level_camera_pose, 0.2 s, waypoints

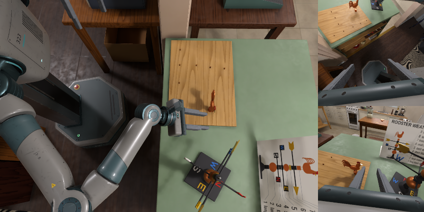R 132 803 184, 80 60 4, 5 0 -100, 44. L -306 650 576, 13 90 -41, -52 -29 -80, 128. Base. Camera 1780, -6 95 30, 100 6 0
R533701296580560504505500400044 L424663394513590459448471420128 B500500500

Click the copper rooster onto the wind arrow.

R534712309579560511514501401044
